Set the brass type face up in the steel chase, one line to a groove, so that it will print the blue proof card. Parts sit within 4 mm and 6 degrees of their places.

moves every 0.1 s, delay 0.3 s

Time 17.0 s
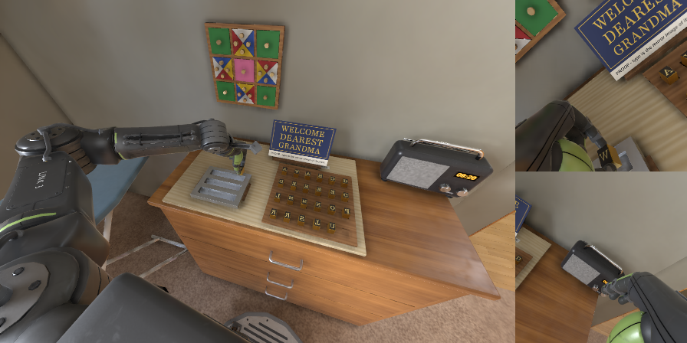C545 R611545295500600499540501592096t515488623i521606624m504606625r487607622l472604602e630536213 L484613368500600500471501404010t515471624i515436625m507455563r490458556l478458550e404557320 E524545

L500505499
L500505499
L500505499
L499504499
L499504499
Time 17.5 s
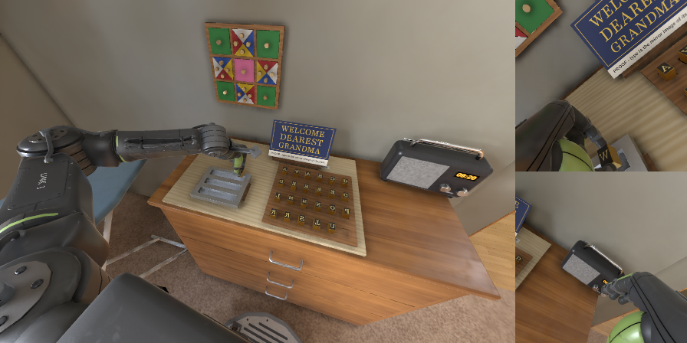C545 R611545295500600499540501592096t515488623i521606624m504606625r487607622l472604602e630536213 L484616368500600501470501404010t515471624i515436625m507455563r490458556l478458550e404558320 E524545

L499504499
L500505499
L500505499
L500504499
L501503499
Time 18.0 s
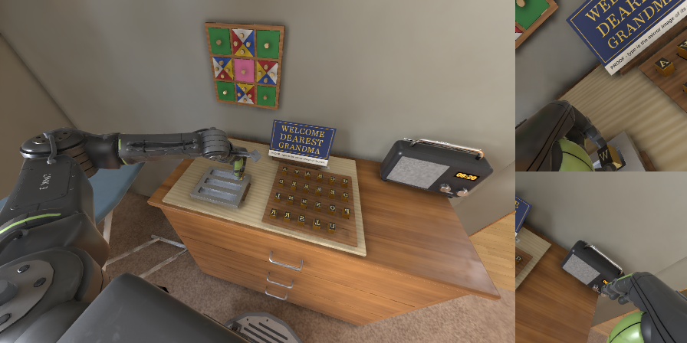C545 R611545295500600499540501592096t515488623i521606624m504606625r487607622l472604602e630536214 L484619368500600501470501404010t515471624i515436625m507455563r490458556l478458550e404559320 E524545

L502502499
L501501499
L500500499
hold
hold
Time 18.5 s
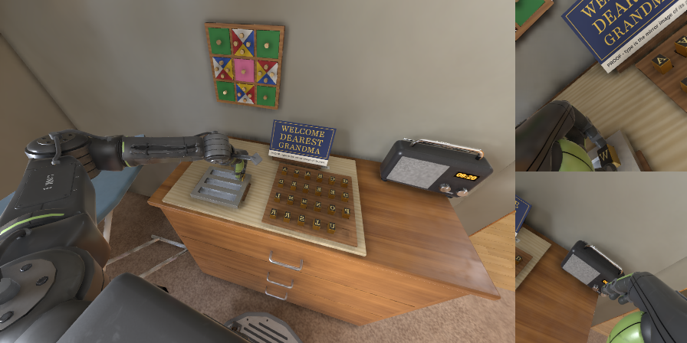C545 R611545295500600499540501592096t515488623i521606624m504606625r487607622l472604602e630536213 L485621368500600501470501404010t515471624i515436625m507455563r490458556l478458550e405560321 E524545

L500499499t500490497i502512496
Lt500498499i500503499
Lt500501500i500498500
Lt501503500i500496500
Lt500503500
L499498499t500502500i500498500
